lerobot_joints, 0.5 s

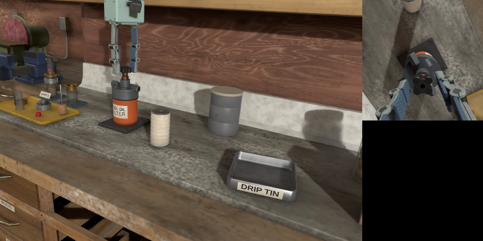R joints -41 49 -16 60 12 73 105, 558 348 183, 0 0 -100, -98 -21 0, 48. Torso joints 411. Base. Camera 197 -452 342, 55 76 -35, 82 -57 6
{"j1.pos": -41.1, "j2.pos": 48.8, "j3.pos": -15.6, "j4.pos": 60.2, "j5.pos": 12.3, "j6.pos": 72.7, "j7.pos": 105.0, "grip.pos": 35, "t1.pos": 410.9, "forward.pos": 0.0, "left.pos": 0.0, "turn_left.pos": 0.0}

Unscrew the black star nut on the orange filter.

{"j1.pos": -42.5, "j2.pos": 49.1, "j3.pos": -18.3, "j4.pos": 60.1, "j5.pos": 14.4, "j6.pos": 73.1, "j7.pos": 118.6, "grip.pos": 35, "t1.pos": 410.9, "forward.pos": 0.0, "left.pos": 0.0, "turn_left.pos": 0.0}
